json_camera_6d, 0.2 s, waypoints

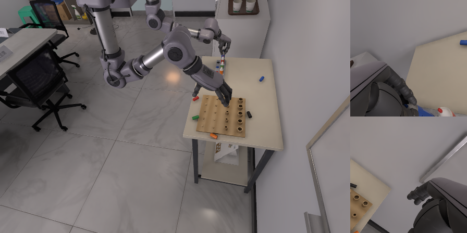R 130 -76 685, 10 63 77, 97 12 -22, 96, tips 15 -12 123, 26 105 124, 5 106 125, -16 106 122, -40 102 103. L 320 -424 1236, 9 62 78, -90 38 -21, 6, tips 15 -35 124, 21 -54 125, 5 -58 125, -12 -41 58, -27 -39 53. Base. Camera 849, -10 -63 -77
{"right": {"position": [0.130, -0.076, 0.685], "rotation": [0.230, -0.765, 0.601, 0.968, 0.118, -0.220], "gripper": 0.096, "thumb": [0.015, -0.012, 0.123], "index": [0.026, 0.105, 0.124], "middle": [0.005, 0.106, 0.125], "ring": [-0.016, 0.106, 0.122], "little": [-0.040, 0.102, 0.103]}, "left": {"position": [0.320, -0.424, 1.236], "rotation": [0.429, 0.680, -0.595, -0.899, 0.384, -0.209], "gripper": 0.006, "thumb": [0.015, -0.035, 0.124], "index": [0.021, -0.054, 0.125], "middle": [0.005, -0.058, 0.125], "ring": [-0.012, -0.041, 0.058], "little": [-0.027, -0.039, 0.053]}, "base": [0.000, 0.000, 0.000]}

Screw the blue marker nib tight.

{"right": {"position": [0.130, -0.076, 0.685], "rotation": [0.230, -0.765, 0.602, 0.968, 0.118, -0.221], "gripper": 0.096, "thumb": [0.015, -0.012, 0.123], "index": [0.026, 0.105, 0.124], "middle": [0.005, 0.106, 0.125], "ring": [-0.016, 0.106, 0.122], "little": [-0.040, 0.102, 0.103]}, "left": {"position": [0.319, -0.424, 1.238], "rotation": [-0.053, 0.775, -0.630, -0.994, 0.018, 0.106], "gripper": 0.000, "thumb": [0.016, -0.049, 0.119], "index": [0.020, -0.047, 0.123], "middle": [0.005, -0.050, 0.122], "ring": [-0.012, -0.042, 0.057], "little": [-0.027, -0.039, 0.052]}, "base": [0.000, 0.000, 0.000]}
